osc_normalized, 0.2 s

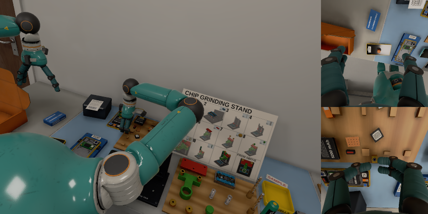R 527 -140 34, 0 0 -100, -100 6 0, 12, tips 0 -15 130, 12 14 131, -12 14 131. L 436 213 242, 0 0 -100, 0 -100 0, 126, tips 0 75 145, 12 -74 147, -12 -74 147. Base. Camera -237 -314 687, 84 4 -54, 14 -98 16

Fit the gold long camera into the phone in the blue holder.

[-0.001, -0.008, -0.058, -0.005, -0.013, 0.000, 0.81, 0.000, 0.000, 0.000, 0.000, 0.000, 0.000, 0.000, 0.000, 0.000, 0.000, 0.000, 0.000, 0.000, 0.000, 0.000, -1.00, 0.000, 0.000, 0.000, 0.000, 0.000, 0.000, 0.000, 0.000, 0.000, 0.000, 0.000, 0.000]
